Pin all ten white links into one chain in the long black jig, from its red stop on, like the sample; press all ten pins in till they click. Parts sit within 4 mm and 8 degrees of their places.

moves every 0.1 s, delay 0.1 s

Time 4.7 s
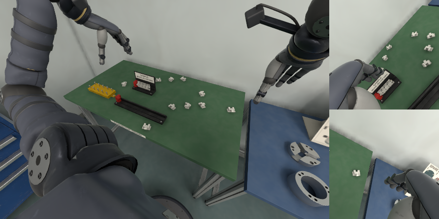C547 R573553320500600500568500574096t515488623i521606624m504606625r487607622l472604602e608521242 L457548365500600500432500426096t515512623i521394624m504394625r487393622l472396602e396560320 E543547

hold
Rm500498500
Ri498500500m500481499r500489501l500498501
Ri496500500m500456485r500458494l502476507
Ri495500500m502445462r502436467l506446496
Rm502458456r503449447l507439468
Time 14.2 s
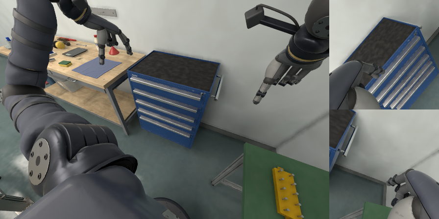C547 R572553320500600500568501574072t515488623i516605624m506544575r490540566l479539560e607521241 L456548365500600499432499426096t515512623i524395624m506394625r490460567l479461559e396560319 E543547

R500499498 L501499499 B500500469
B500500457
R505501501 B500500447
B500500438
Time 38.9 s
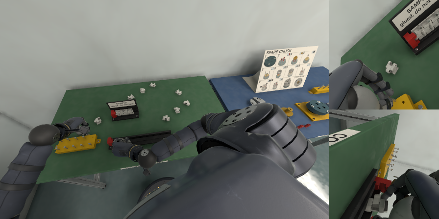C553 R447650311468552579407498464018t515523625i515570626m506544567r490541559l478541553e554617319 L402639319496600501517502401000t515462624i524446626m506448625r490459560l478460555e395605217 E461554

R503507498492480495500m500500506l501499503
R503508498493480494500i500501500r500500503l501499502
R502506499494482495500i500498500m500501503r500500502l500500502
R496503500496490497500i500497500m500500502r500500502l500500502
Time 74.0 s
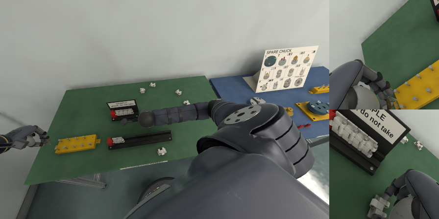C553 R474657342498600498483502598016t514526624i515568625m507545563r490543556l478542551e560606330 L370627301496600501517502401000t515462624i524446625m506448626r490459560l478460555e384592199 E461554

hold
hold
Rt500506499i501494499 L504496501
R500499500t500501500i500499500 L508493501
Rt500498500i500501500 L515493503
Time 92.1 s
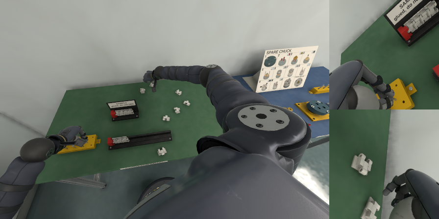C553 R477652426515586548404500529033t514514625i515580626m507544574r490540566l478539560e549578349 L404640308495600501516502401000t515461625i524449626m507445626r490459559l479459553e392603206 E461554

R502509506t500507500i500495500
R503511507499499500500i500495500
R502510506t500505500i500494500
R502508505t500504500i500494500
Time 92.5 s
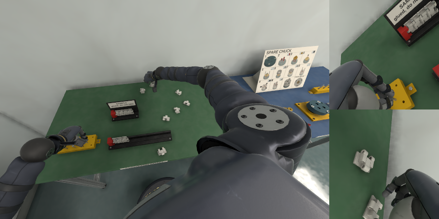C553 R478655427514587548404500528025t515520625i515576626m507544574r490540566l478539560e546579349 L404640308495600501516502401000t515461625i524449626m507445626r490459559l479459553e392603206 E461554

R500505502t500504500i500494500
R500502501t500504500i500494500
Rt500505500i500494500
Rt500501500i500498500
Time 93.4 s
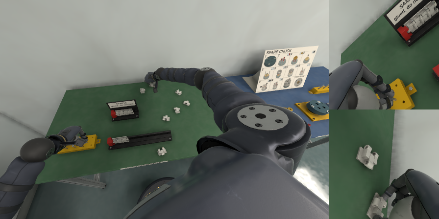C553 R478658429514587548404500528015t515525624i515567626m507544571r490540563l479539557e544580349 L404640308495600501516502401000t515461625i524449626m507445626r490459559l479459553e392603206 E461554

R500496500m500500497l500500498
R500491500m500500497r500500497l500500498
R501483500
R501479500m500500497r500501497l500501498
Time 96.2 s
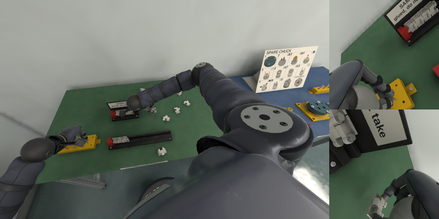C553 R484651361550587503480508598016t515525624i515567626m507545563r490542556l478541551e540576350 L404640308495600501516502401000t515461625i524449626m507445626r490459559l479459553e392603206 E461554

R501516492506504500500
R501512499
R500508500
R499504500
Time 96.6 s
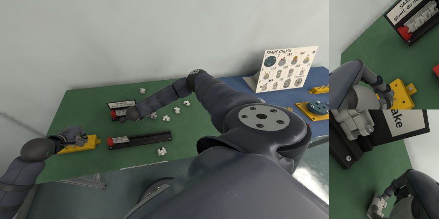C553 R485657357550586507485500599016t515525624i515567626m507545563r490542556l478541551e536582348 L404640308495600501516502401000t515461625i524449626m507445626r490459559l479459553e392603206 E461554

R500503499
hold
R500501500
hold
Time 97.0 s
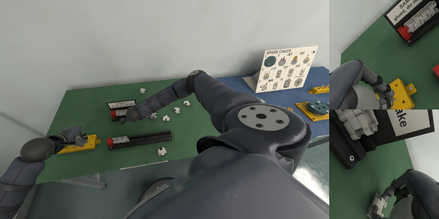C553 R484658357550586507485500599016t515525624i515567626m507545563r490542556l478541551e536583348 L404640308495600501516502401000t515461625i524449626m507445626r490459559l479459553e392603206 E461554

hold
Rt500509498i501490497r500501500
R500499500t500503499i500497499r500501500 L501499500
Rt500499500i500501500r500499500 L502496501
R500498500t500498500i500502500r500499500 L505492501
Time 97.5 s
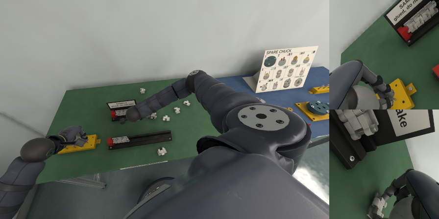C553 R484658357550586507485501599017t515524624i515568625m507545563r490543556l478541551e536583347 L404639308495600501516502401000t515461625i524449626m507445626r490459559l479459553e392603206 E461554

R498495500t500497500i500503500 L508490501
R496490499t500496500i500504500 L511490502
R497484499497499499500t500493500i500508500m500499505r500500503l500500503 L518492503
R500480498493499496500t500495500m500498507r500499504l500499503e500486506 L524494504
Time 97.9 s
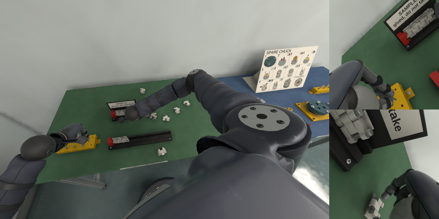C553 R483655357550586507485501599022t515521624i515572626m507545563r490542556l478541551e535582348 L408635309495600501516502401000t515461625i524449626m507445626r490459559l479459553e392603208 E461554

R505481496486498492500m499499509r500499507l501498506 L527496504
R508484492479495489500l500499504 L528497505
R510488490475494489500m500501504r500499504 L528498505
R511492490473493491500r500500502l500500502 L528498504
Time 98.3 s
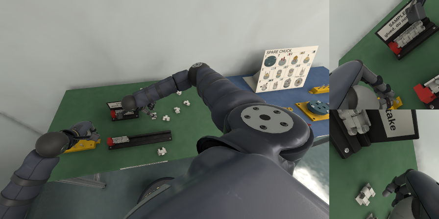C553 R486647354560579490481526595029t515517624i515577626m506543572r490541563l478540557e537576350 L420634311495600501516502401000t515461625i524449626m507445626r490459559l479459553e395606213 E461554

R510494491472492494500r500500502 L528499504
R509495493472492497500m500500501r500500502 L528499505
R507496496472491501500l501500501 L528499505e510504516
R506498498472490504500 L527499504
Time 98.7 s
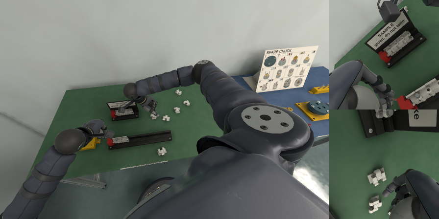C553 R490644349569565468474563573029t515516624i515577626m507544574r490540566l478540558e541574351 L432633313495600501516502401000t515461625i524449626m507445626r490459559l479459553e400609219 E461554

R504499500473490507500 L525499504
R503499502474490510500 L523499503
R502499504476490513500 L519499503
R502500506478490516500 L515500503
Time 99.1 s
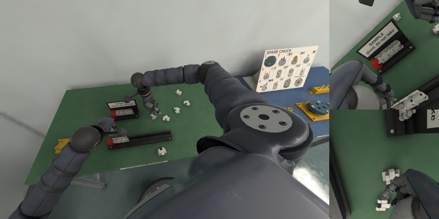C553 R492643349567558454457581538029t515516624i515577626m506544574r490540566l479540559e546575351 L442633314495600501516502401000t515461625i524449626m507445626r490459559l479459553e404611225 E461554

R501501507480490519500e513503498 L512501502
R500501508481491521500e512503498 L509501501
R498501510484492523500 L505501500
R497501513487492525500 L502501500
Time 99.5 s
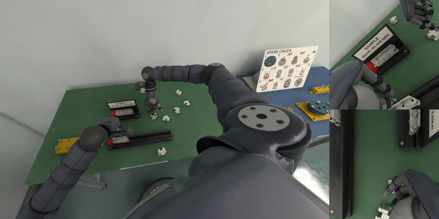C553 R491643352558561445431572507029t515516624i515577626m506544574r490540566l479540559e551576350 L447633315495600501516502401000t515461625i524449626m507445626r490459559l479459553e408612228 E461554

R496502515490493527500
R495503517492495528500
R494505520495496528500
R493506520497497528500
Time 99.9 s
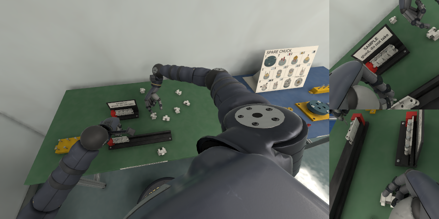C553 R489645359536572440408539491029t515516624i515577626m506544574r490540566l479540559e555581348 L447633315495600501516502401000t515461625i524449626m507445626r490459559l479459553e408612229 E461554

R494509517500498527500
R496513513502500523500
R498516506502500515500
R499516499501500508500
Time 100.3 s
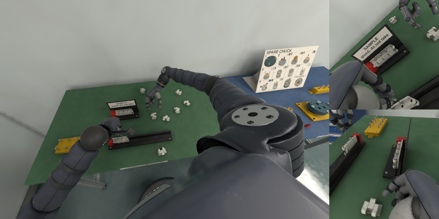C553 R485649366509580441401504489029t515516624i515577626m506544574r490540566l479540559e555587345 L447633315495600501516502401000t515461625i524449626m507446626r490459559l479459553e408612228 E461554

R500510498
R500503499500500501500
hold
hold
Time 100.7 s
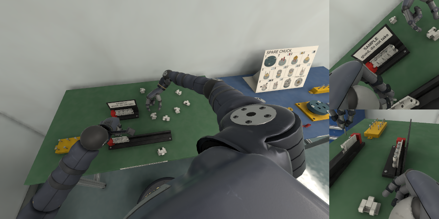C553 R485653365505581441401499489029t515516624i515577626m506544574r490540566l479540559e555590343 L447633315495600501516502401000t515461625i524449626m507445626r490459559l479459553e408612229 E461554

R500504497t500504500i500495500 L501503497
R499507494t500505500 L500507495
R499509492i500494500 L500510494
R499509492t500504500i500494500 L500510495501500500500
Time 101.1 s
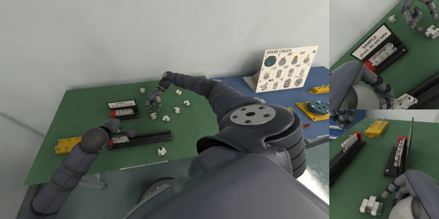C553 R485655364506581441401499489024t515520624i515573626m506544574r490540566l479540559e555590343 L447635314495600501516502401000t515461625i524449626m507446626r490459559l479459553e408613227 E461554

R500508494t500504500i500494500 L499508497
R500505497i500494500 L499506499
R500502499t500504500i500494500 L499504500
Rt500504500i500494500 L499503500
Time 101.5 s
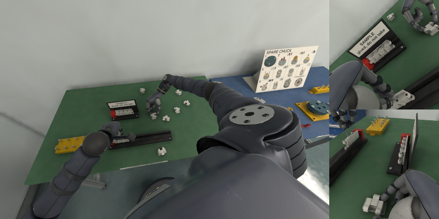C553 R485658362506581441401499489016t515524624i515567626m507544574r490540566l479540559e555592342 L447638313495600502516503401000t515461625i524449626m507446626r490459559l479459553e408614224 E461554

Rt500504500i501494500 L499503500
Rt500499500i501493500 L499503500
Rt500502500i500496499 L499502501
Rt501507498i501493497m500500499r500500499 L499501501
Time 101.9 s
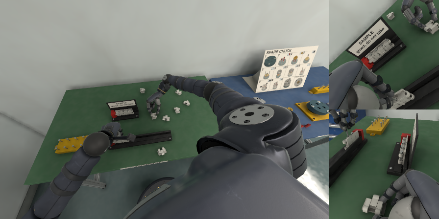C553 R485658362506581441401499489013t515524625i516562626m507544574r490540566l479540559e555592342 L446640313495600502516503401000t515461625i524449626m507446626r490459559l479459553e408614224 E461554

Rt501514497i501491497m500500497r500500497l500500497 L500502500
Rt501509498i501495498
Rt501506499i501495499m500500497r500500497 L500502499
Rt500506499m500500497r500500497l500500498 L500502500
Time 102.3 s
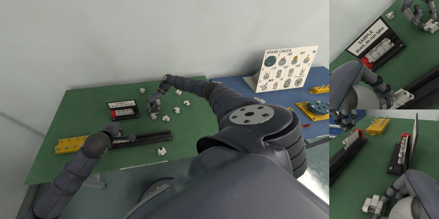C553 R485658362506581441401499489012t515526624i515562626m507544572r490540563l479540556e555592342 L446640313495600502516503401000t515461625i524449626m507445626r490459559l479459553e408615223 E461554

Rm500500497l500501498 L500502500
Rm500500497r500501498
hold
hold
R500496499 L500501500
